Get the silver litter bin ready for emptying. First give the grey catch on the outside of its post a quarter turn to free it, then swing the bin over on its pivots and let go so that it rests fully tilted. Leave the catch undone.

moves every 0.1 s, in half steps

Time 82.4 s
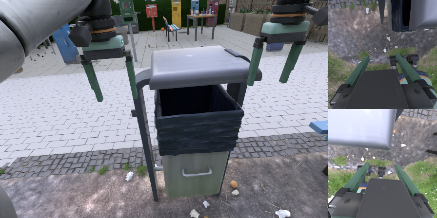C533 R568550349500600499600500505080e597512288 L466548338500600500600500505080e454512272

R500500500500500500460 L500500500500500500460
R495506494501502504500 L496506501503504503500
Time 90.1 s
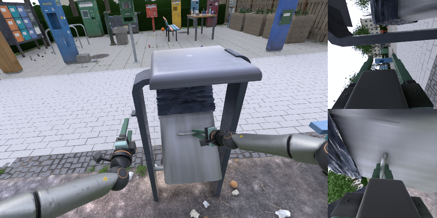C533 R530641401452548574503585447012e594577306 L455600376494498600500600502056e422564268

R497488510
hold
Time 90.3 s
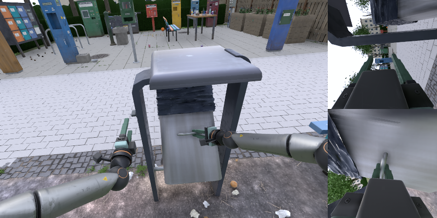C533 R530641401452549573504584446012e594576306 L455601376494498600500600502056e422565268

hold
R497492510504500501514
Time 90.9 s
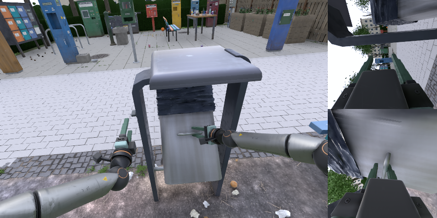C533 R529640402452547574503585447026e593577306 L455601376494498600500600502056e422565268

R511492484
R524480467
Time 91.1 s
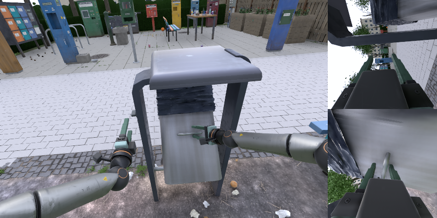C533 R530639401452547574503585447044e595575306 L455601376494498600500600502056e422565268

R534468447
R540462434
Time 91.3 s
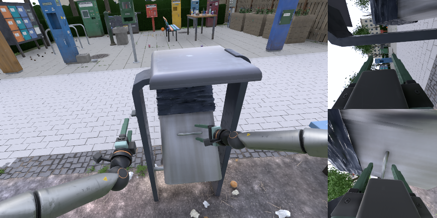C533 R534636395452547574503585447056e604569307 L455601376494498600500600502056e422565268

R541460431
R539462430
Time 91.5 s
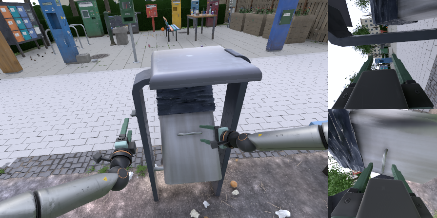C533 R538631388452547574503585447056e613562307 L455601376494498600500600502056e422565268

R533468435
R528476446
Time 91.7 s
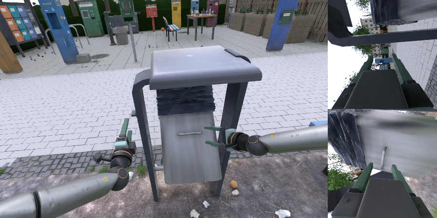C533 R542627380452547574503585447056e620557305 L455601376494498600500600502056e422565268

R519484462
R514488473
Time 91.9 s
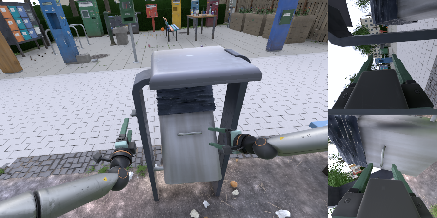C533 R544625376452547574503585447056e623555303 L455601376494498600500600502056e422565268

R508494488
hold
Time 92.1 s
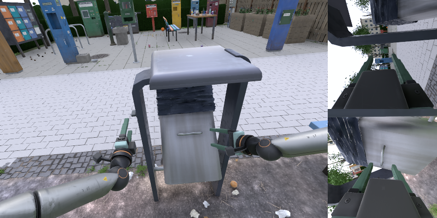C533 R545624374452547574503585447056e625554303 L455601376494498600500600502056e422565268

R500500500
hold
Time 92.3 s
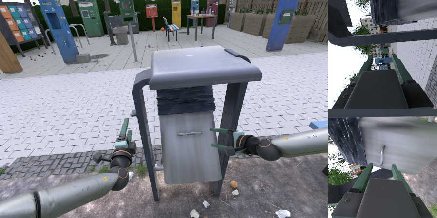C533 R545624374452547574503585447056e625554303 L455601376494498600500600502056e422565268

hold
hold
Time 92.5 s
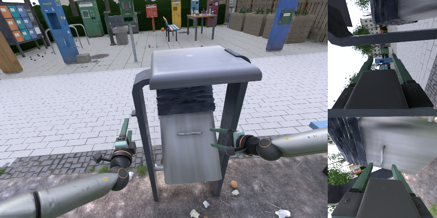C533 R545624374452548574503585447056e625554303 L455601376494498600500600502056e422565268

hold
hold
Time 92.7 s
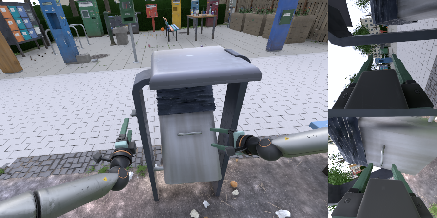C533 R545624374452548574503585447056e625554303 L455601376494498600500600502056e422565268

hold
hold
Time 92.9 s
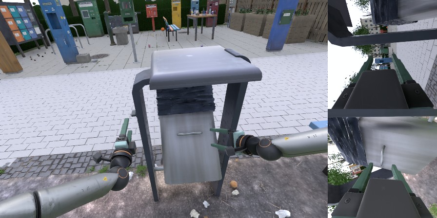C533 R545624374452548574503585447056e625554303 L455601376494498600500600502056e422565268

done
